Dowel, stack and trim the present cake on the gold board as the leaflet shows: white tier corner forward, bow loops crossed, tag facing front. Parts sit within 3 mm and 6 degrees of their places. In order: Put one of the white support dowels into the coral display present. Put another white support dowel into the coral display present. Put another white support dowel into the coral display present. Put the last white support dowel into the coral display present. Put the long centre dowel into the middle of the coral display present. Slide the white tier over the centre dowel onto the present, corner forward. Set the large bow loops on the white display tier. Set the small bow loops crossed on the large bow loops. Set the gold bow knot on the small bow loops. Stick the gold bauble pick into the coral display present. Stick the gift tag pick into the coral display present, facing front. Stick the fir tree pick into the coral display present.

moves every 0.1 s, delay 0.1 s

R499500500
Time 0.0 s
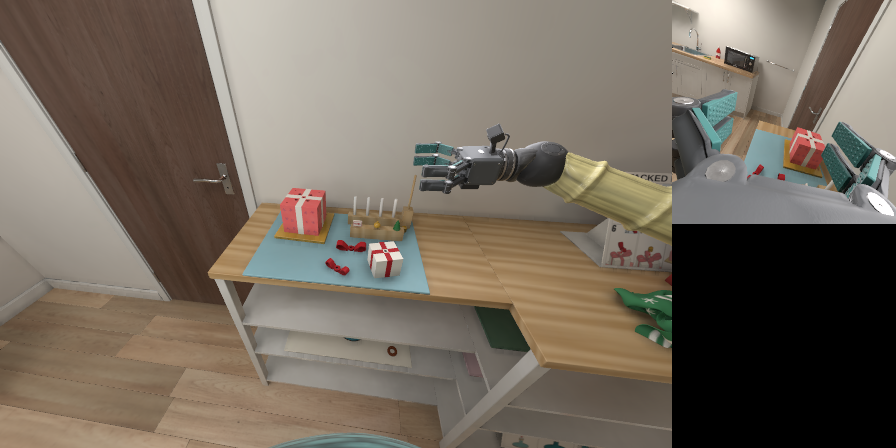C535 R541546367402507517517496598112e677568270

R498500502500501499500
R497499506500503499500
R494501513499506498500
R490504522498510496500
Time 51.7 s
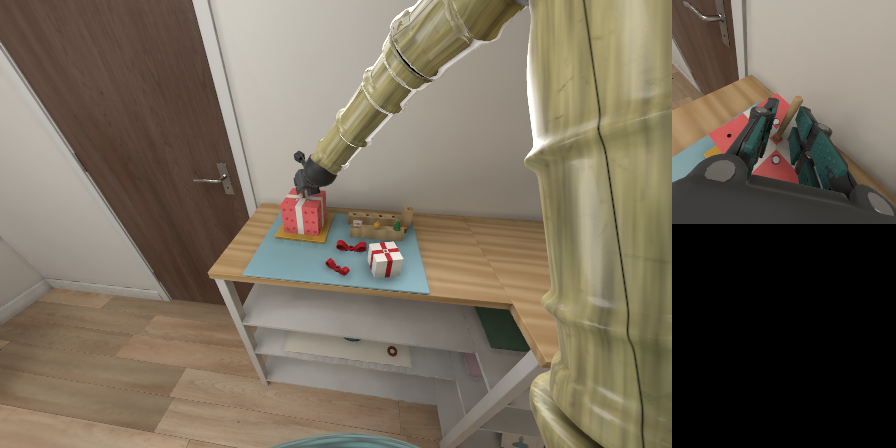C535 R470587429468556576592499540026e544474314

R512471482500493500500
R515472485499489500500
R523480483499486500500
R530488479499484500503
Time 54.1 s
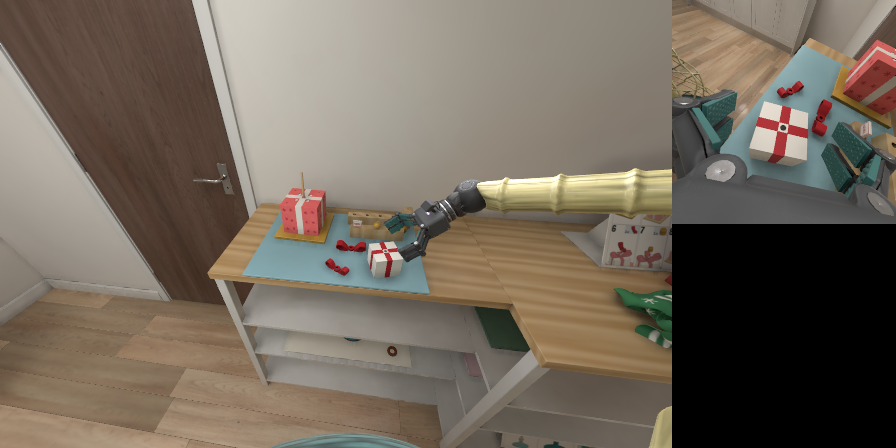C535 R540607375420559490487500599112e657529294

hold
hold
hold
hold
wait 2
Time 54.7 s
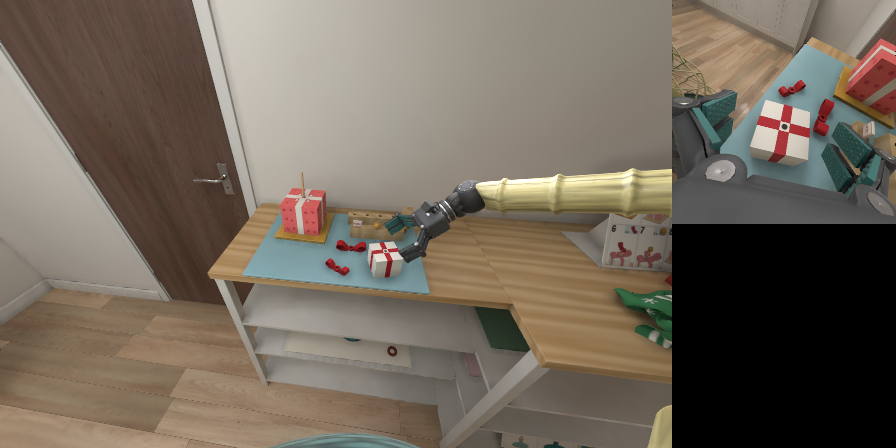C535 R540607375420559489487500599112e657529295

R499504501
R497509502
R496517503501500500500
R495523503e498510512
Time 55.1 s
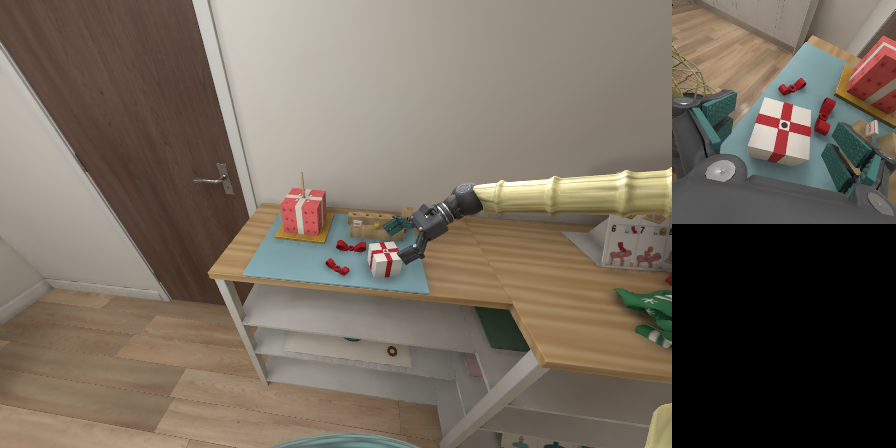C535 R539611376420559489487500599112e656530297

R494523502e498510512
R495519500e497507510
R496514499e498505506
R497508499e499502503
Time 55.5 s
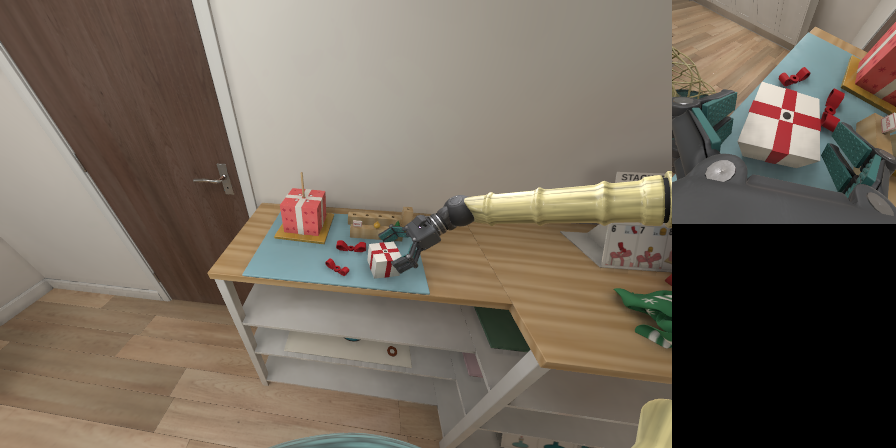C535 R537620377420559490487499599112e655533301

Re499501502
hold
hold
R500500499500500500460
R500500499500500500460
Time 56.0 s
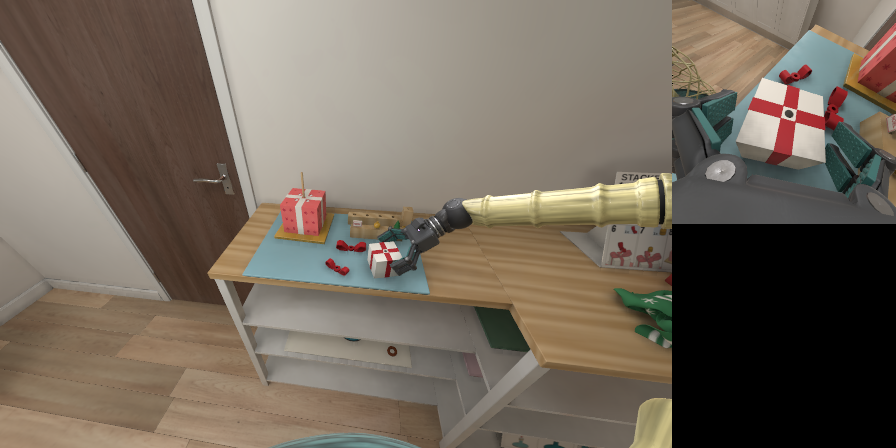C535 R537621377420559490487499599112e655534302

R499500500500500500460
hold
hold
hold
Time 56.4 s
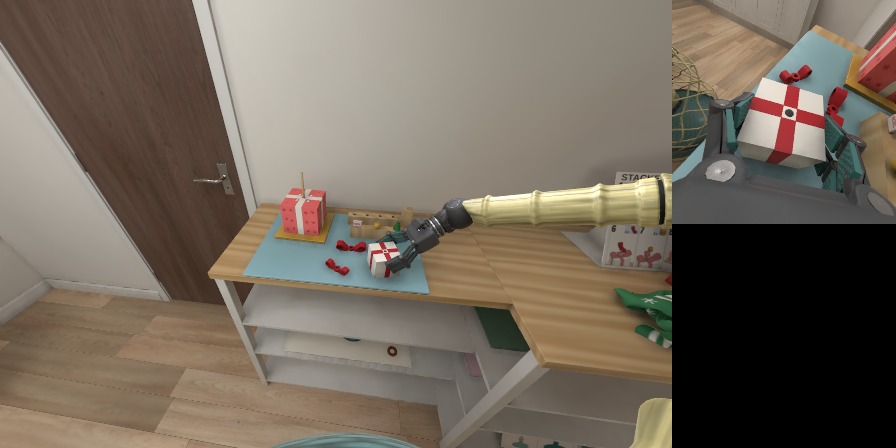C535 R537621377420559490487500599080e655534302

hold
hold
R499495500
R499489500
R498477501500503499500
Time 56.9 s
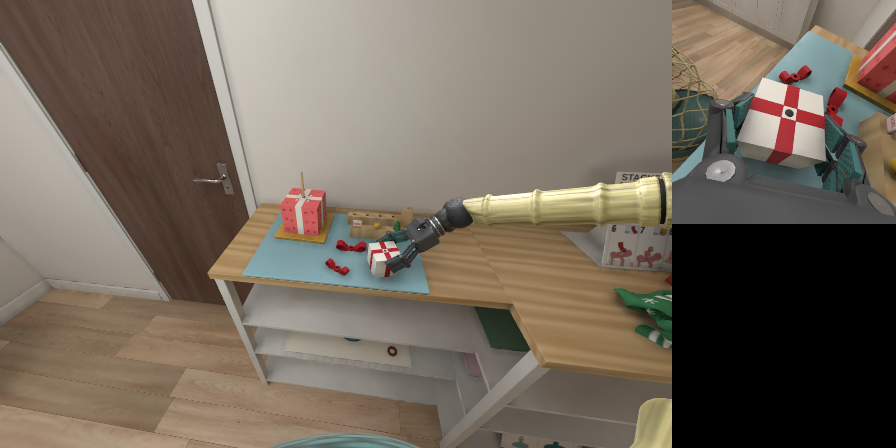C535 R537619377420559490487499599080e655532301

R496467502500506500500e501485486
R490458506500509500500e499481485
R484455511500513500500
R478456516500514500500
